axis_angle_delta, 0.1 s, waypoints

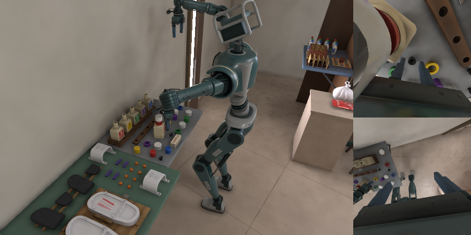R 505 -237 463, 0 0 -100, 0 -100 0, 110. L 343 265 40, 0 0 -100, 62 -78 0, 36. Base. Camera -225 1368 985, 34 -74 -58, -91 -42 1

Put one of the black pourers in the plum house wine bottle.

right position: 0.0 0.0 0.0
left position: 0.0 0.0 -1.0; rotation: -0.13 0.95 -0.28 0.2
base: 0.0 0.0 0.0
